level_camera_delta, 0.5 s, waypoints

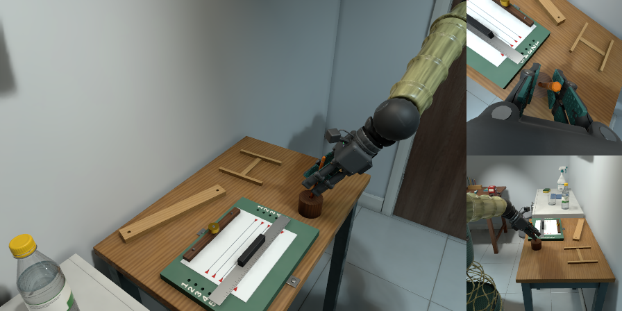R 181 500 665, -61 78 17, 27 0 96, 26. Base. Camera 1375, -2 53 85, 100 4 0

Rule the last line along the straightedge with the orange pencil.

R498516500500500500500 B500500500
